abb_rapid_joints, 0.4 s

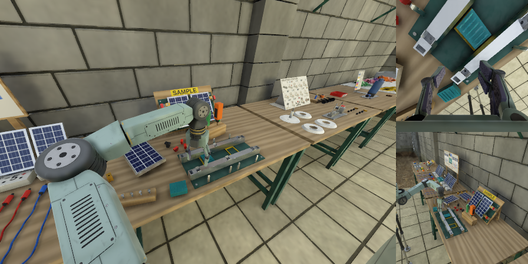R joints -25 107 80 105 72 95 -37, 639 -234 939, 1 -1 -100, -70 -72 0, 72. Torso joints 615. Base. Head -26 32. Camera 236 -39 1366, 76 -37 -53, -44 -90 0
MoveAbsJ [-25.5,106.6,80.1,104.7,71.7,94.5,-37.1], vmax, fine, tool0;
g_MoveTo 72.2;
Set_torso [614.9];
Set_base [0.0,0.0,0.0];
Set_head [-26.0,32.3];

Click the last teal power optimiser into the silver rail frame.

MoveAbsJ [-37.6,102.5,73.9,117.2,71.5,98.0,2.0], vmax, fine, tool0;
Set_base [-0.2,0.2,0.0];
